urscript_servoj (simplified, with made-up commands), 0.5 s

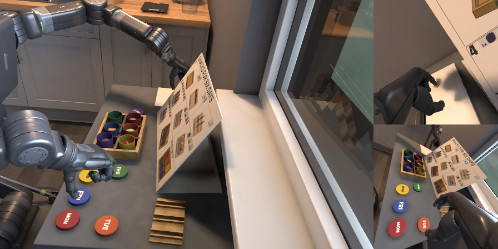R joints 129 85 -112 110 111 -62 -28, 442 -346 142, 0 0 -100, 64 77 0, 62, tips 15 8 124, 24 85 126, 6 85 126, -10 40 66, -21 39 59. L joints 108 43 -108 80 67 -57 57, 669 282 73, -1 4 -100, -99 -16 0, 27, tips 15 -18 124, 15 -76 126, 6 -44 74, -10 -40 66, -22 -39 60. Torso joints 180. Base. Camera 597 -821 641, 8 82 -56, 100 -5 8
right: servoj([2.2434, 1.4767, -1.9579, 1.9282, 1.9460, -1.0764, -0.4965])
right: rq_move(90)
right: set_thumb([0.015, 0.008, 0.124])
right: set_index([0.024, 0.085, 0.126])
right: set_middle([0.006, 0.085, 0.126])
right: set_ring([-0.010, 0.040, 0.066])
right: set_little([-0.021, 0.039, 0.059])
left: servoj([1.8927, 0.7420, -1.8895, 1.3957, 1.1613, -0.9931, 0.9883])
left: rq_move(182)
left: set_thumb([0.015, -0.018, 0.124])
left: set_index([0.015, -0.076, 0.126])
left: set_middle([0.006, -0.044, 0.074])
left: set_ring([-0.010, -0.040, 0.066])
left: set_little([-0.022, -0.039, 0.060])
set_torso([0.180])
set_base([0.000, 0.000, 0.0000])

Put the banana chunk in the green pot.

right: servoj([2.2428, 1.4777, -1.9585, 1.9293, 1.9457, -1.0758, -0.4970])
right: set_thumb([0.015, 0.007, 0.124])
right: set_little([-0.022, 0.039, 0.059])
left: servoj([1.8002, 0.6348, -1.8314, 1.0358, 1.2867, -0.8907, 0.7772])
left: rq_move(183)
left: set_index([0.015, -0.077, 0.126])
left: set_middle([0.007, -0.044, 0.074])
left: set_little([-0.021, -0.040, 0.059])
